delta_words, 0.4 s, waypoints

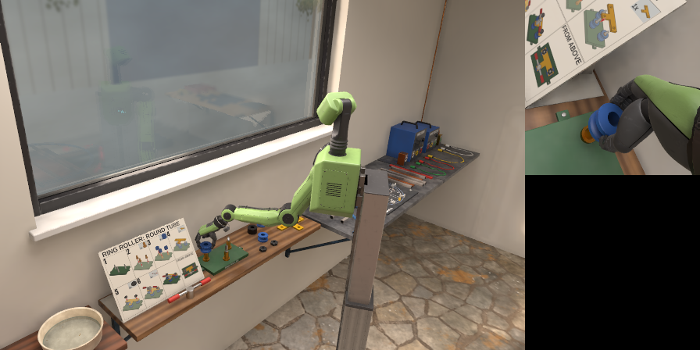R -224 1147 1740, -4 100 7, -100 -4 5, 39, tips 15 19 124, 24 75 125, 6 71 125, -10 43 55. Base. Camera 1243, 2 40 92, 100 -5 0

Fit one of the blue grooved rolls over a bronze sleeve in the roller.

R down 30 tipaway 0 close 16t501508499i499493499m501500500r500499501 B500500499
